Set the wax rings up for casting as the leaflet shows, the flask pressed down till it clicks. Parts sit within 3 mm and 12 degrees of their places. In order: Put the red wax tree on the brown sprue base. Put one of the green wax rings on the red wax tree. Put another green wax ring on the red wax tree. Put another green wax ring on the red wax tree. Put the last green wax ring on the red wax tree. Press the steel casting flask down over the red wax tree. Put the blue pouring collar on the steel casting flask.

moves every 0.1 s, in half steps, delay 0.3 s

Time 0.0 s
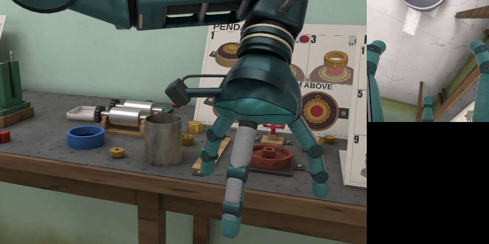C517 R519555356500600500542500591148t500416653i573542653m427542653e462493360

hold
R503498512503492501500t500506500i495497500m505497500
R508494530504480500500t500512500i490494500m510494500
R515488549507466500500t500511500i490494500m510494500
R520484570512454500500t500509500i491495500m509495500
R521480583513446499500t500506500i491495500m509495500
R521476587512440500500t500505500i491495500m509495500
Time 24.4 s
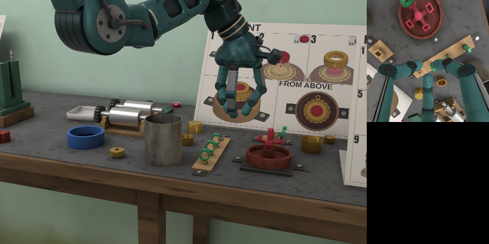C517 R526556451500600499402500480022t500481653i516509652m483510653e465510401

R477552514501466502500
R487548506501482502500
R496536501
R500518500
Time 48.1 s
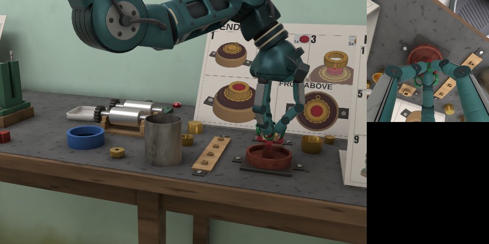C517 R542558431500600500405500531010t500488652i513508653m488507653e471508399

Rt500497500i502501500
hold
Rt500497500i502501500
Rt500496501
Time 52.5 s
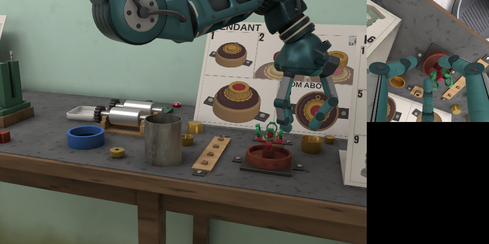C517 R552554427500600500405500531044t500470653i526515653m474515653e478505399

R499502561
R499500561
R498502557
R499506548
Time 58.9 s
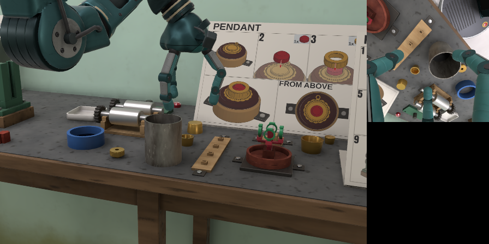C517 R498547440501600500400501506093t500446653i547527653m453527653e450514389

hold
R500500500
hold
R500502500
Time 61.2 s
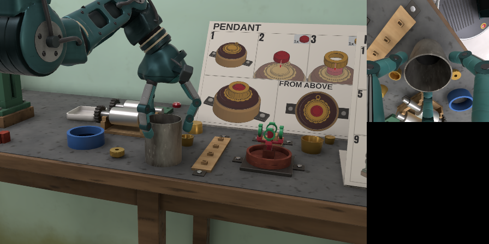C517 R489562441500600500400500501079t500453653i542524653m458524653e445514381

Rt500502499m501499499
Rt500516496i482490495m517490495
Rt500530491i466480486m532481486
Rt500538486i456474477m542475478
Rm542476478
R498492501t500536486i458475478
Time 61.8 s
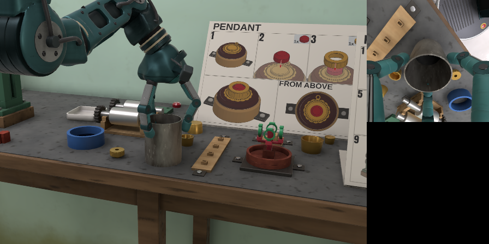C517 R489562441500600500400500501070t500457652i538522652m463521652e445514381

R500484500
R503466500
R507446499
R512424498
R520416499
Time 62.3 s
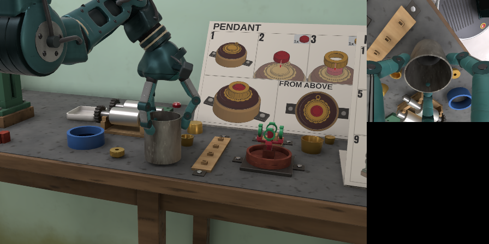C517 R489559441500600500400500501068t500458652i537522652m464521652e445514381

R546432496
R577452493
R599472490500498500500
R608486488
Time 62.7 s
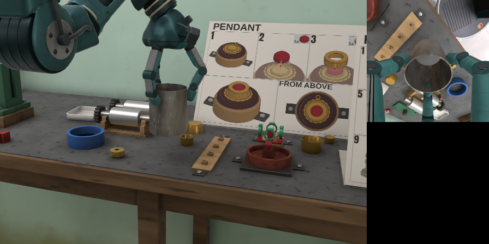C517 R493544441500600500400500501068t500458652i537522652m464521652e448514386

R609492487
R610490489
R606490490500500497500
R599492490
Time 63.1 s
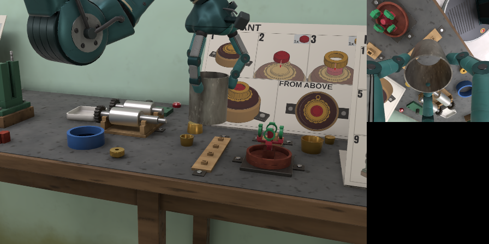C517 R511539439499600500400499500068t500458652i537522652m464521652e457512394

R580494493
R556494495
R527496498
hold
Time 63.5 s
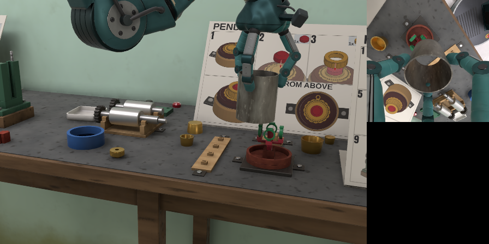C517 R537537436499600500400499500068t500458652i537522652m464521652e471508400

R497498500
hold
hold
hold
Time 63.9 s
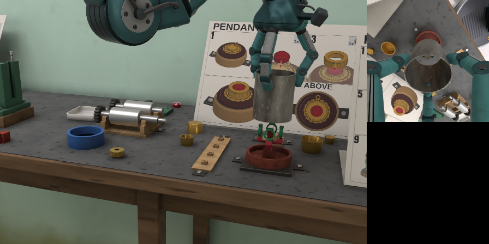C517 R543537436500600500400500500068t500458652i537522652m464521652e476506402

R502518499
R502540499
R499552498
R500552500
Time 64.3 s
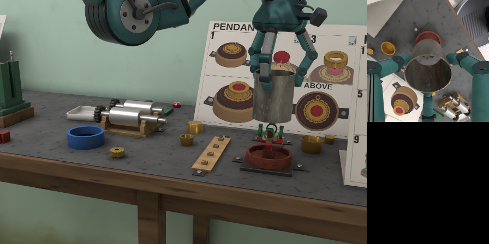C517 R543537436500600500400500500068t500458652i537522652m464521652e475506402

R499548498
R500540500
R500522500
hold
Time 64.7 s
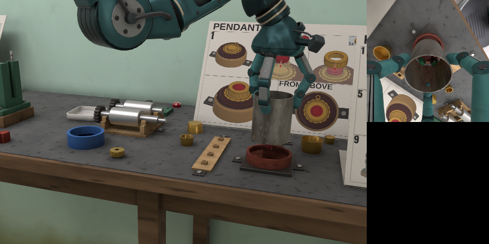C517 R543549436500600500400500500068t500458652i537522652m464521652e473507400

hold
hold
hold
R499502498
R497506500
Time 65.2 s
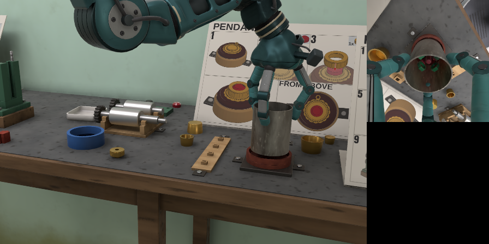C517 R543553436500600500400500500068t500458652i537522652m464521652e472508399

R498510501
R500512500
R500514500
R500514500
R500506500
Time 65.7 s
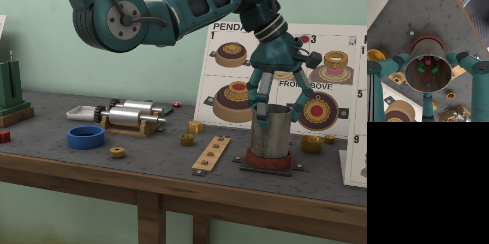C517 R543555436500600500400500500068t500458652i537522652m464521652e471508399

hold
hold
R500510500
R500516500
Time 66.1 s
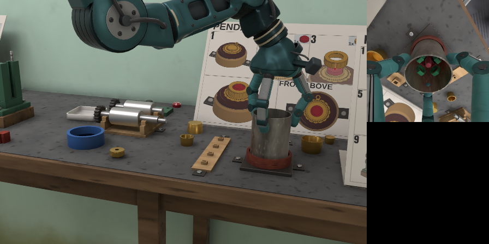C517 R543557436500600500400500500068t500458652i537522652m464521652e471508399

R497520500
R497524500
R500530500
R500534500
R498532501
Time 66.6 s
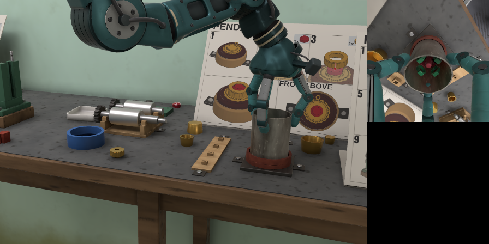C517 R543557436501600501400501500068t500458652i537522652m464521652e471508399

R498530501
R498520501
R498510501
R498498501
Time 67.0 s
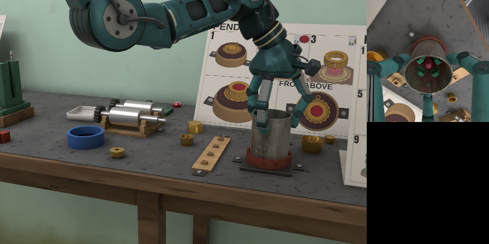C517 R543558436501600501400501500068t500458652i537522651m464521651e471508399

R498490501
R498488501
hold
hold
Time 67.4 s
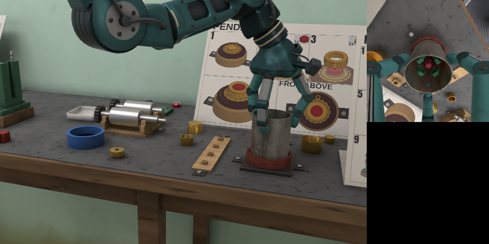C517 R543557436500600500400500500068t500458652i537522652m464521652e471508399

R498496501t500519495i477487493m523487493
R498500501t500501500i500500501m501500500
Rt500499500i501500500m499500500
Rt500499500i501501500m499501500
R500494500t500499500i501500500m499501500
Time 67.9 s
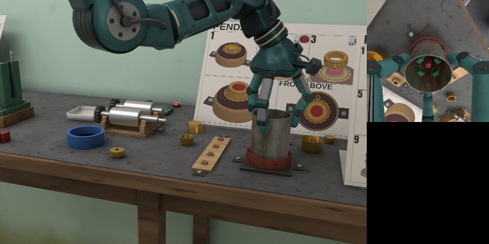C517 R543557436500600500400500500069t500458652i538522652m463521652e471508399

R500484500t500498500i501501500m498501500
R500466500t500492500i507504500m492504500
R493454501t500487500i513507499m488507500
R468456509500496500500i510506500m490506500
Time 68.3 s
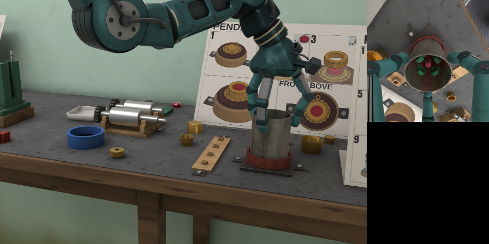C517 R543557436500600500400500500074t500455652i540523652m462522652e471508399

R439466517500492500500t500494500i505503500
R417486525498490501500
R407502529498490501500
R402510530500490500500
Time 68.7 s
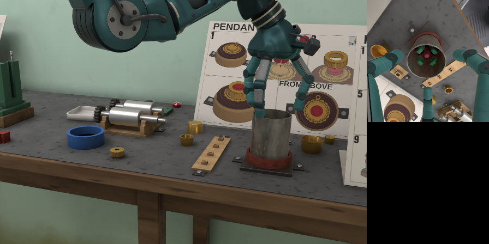C517 R540548437500600501400500499097t500443652i550529652m452528652e470508399

R402512530501490502500
R402512530500488503500
R402512530500488503500
R401512528500490503500
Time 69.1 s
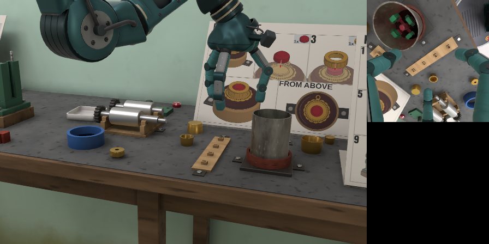C517 R520547442501600500400501492100t500442652i551530652m450529652e459512396

R402510530500490500500
R402510530500490500500
R402510530500488503500
R402510530500488503500
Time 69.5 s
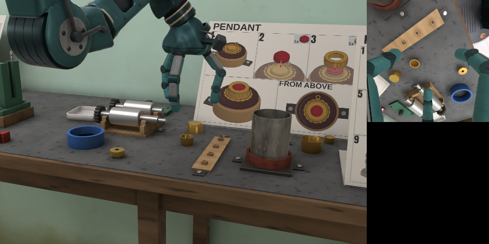C517 R498549449500600500401500483100t500442652i551529652m450529652e451514391

R404512528500490503500
R402512530501490502500
R404510531501490502500
R407510529500490503500
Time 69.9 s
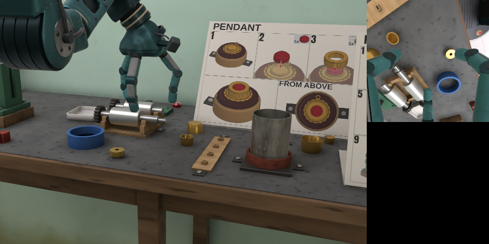C517 R476551455501600500403501475100t500442652i551529652m450529652e447514389

R412508529500490503500
R430506522500492503500
R453504516500494503500
R478502508
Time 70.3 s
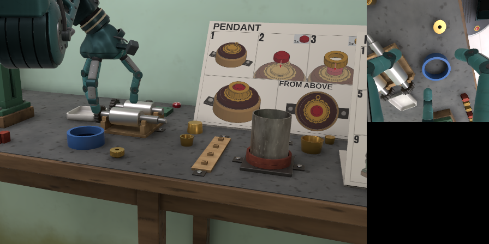C517 R455554461501600500405501468100t500442652i551529652m450529652e444514391

R494502502
hold
R500500500500500500500
hold
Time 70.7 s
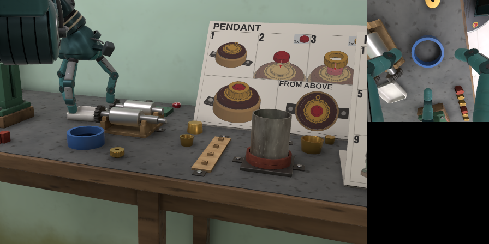C517 R443555464500600500407500463100t500442652i551529652m450529652e442513395

R500504500
R501524502
R503546500
R503564500
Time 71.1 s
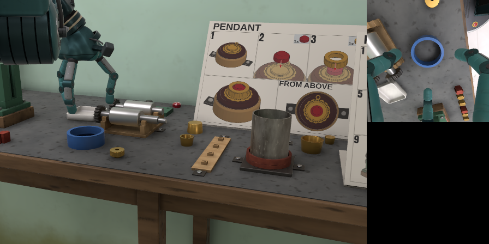C517 R443555464500600500407500463100t500442652i551529652m450529652e442513395

R502572499
R500562500
R500544500
R500522500
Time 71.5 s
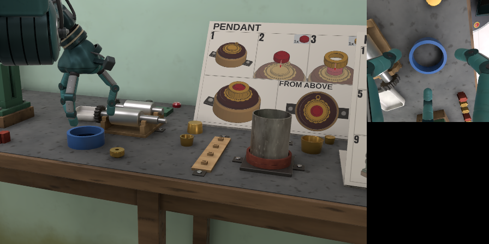C517 R443562464500600500407500463100t500442652i551529652m450529652e442513394

hold
R500500500
R500500500
Rt500504500i498499500m503498500
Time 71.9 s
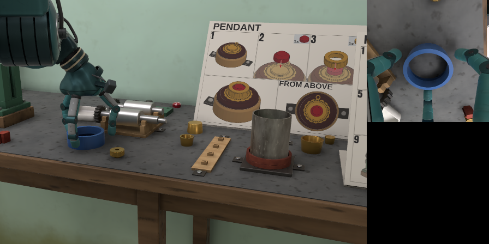C517 R444574464500600500407500463100t500442652i551529652m450529652e442513394

Rt500506500i496497500m505497500
hold
Rt500504500i496497500m505497500
Rt500504500i496497500m504497500
Rt500504500i496497500m504497500
Rt500505500i496497500m504497500
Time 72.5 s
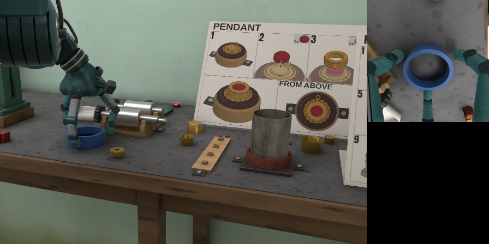C517 R444574464500600500407500463092t500447652i548528652m453527652e442513394

Rt500505500i496497500m504498500
Rt500499500i496497500m501500500
Rt500505499i494496499m506496499
Rt500514498i483490497m518490497
